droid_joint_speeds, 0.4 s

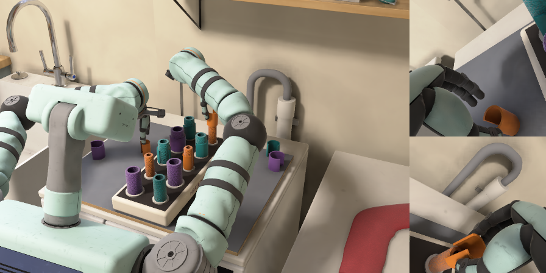R joints 133 40 -84 63 113 -113 117, 705 -84 998, 1 2 -100, 86 -50 0, 25, tips 13 19 105, 18 58 106, 3 56 106. L joints 118 52 -72 96 107 -118 127, 639 104 925, 0 1 -100, -93 -36 -1, 41, tips 13 -13 105, 18 -66 105, 3 -66 105. Torso joints 83. Base. Camera -369 -474 1591, 81 31 -50, 36 -93 -1

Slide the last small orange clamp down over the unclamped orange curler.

[-0.12, 0.04, -0.03, 0.18, -0.12, 0.12, 0.09, 0.87, -0.003, -0.010, 0.001, -0.001, 0.002, 0.002, 0.000, 0.000, 0.000, 0.01, -0.02, -0.06, 0.01, 0.00, -0.02, 0.15, 0.49, 0.000, 0.000, 0.000, 0.000, 0.000, 0.000, 0.000, 0.000, 0.000, 0.000, 0.000, 0.000, 0.000]
